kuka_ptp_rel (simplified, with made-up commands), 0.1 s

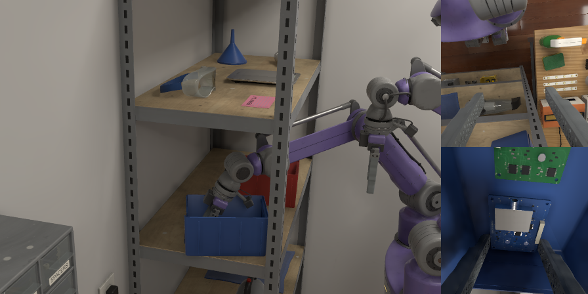R joints -33 39 100 -13 60 21, 614 196 32, 44 11 -89, -27 96 -1, 63. L joints 9 -41 58 1 84 -9, 151 199 259, 0 0 -100, 0 100 0, 80. Torso joints 316. Camera 205 1534 796, 24 -91 -33, -96 -26 2

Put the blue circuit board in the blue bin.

R: PTP_REL {A1 0.06, A2 0.77, A3 0.07, A4 0.22, A5 0.60, A6 0.59}
R: GRIP(74.0)
L: PTP_REL {A1 0.09, A2 0.03, A3 0.03, A4 0.02, A5 0.01, A6 -0.09}
